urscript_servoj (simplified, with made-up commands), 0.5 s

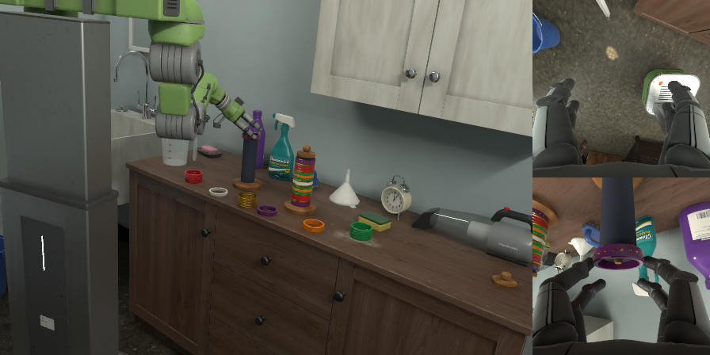R joints -20 16 53 38 104 100 120, 706 -152 226, 54 -54 -64, 71 71 0, 65, tips 18 -44 147, 18 38 147, -18 33 146, -18 -33 146. L joints 45 -17 61 61 49 -134 95, 364 479 58, 0 0 -100, 0 -100 0, 126, tips 18 74 147, 18 -74 147, -18 -74 147, -18 74 147. Torso joints 734. Base. Camera -987 -876 646, 89 34 -31, 39 -92 9
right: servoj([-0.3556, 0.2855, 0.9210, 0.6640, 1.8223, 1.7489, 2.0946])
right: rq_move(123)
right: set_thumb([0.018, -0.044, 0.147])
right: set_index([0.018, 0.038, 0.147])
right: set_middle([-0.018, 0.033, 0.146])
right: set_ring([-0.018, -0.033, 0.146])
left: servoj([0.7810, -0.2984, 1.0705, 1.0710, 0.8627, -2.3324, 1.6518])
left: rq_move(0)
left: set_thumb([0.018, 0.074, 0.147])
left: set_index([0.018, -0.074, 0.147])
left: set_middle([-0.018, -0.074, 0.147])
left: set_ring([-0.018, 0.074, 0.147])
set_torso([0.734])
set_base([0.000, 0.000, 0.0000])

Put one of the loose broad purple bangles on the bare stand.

right: servoj([-0.3544, 0.3131, 0.6800, 0.6503, 1.8800, 1.5378, 2.3475])
right: rq_move(153)
right: set_thumb([0.018, -0.041, 0.147])
right: set_index([0.018, 0.033, 0.147])
right: set_middle([-0.018, 0.032, 0.146])
right: set_ring([-0.018, -0.032, 0.146])
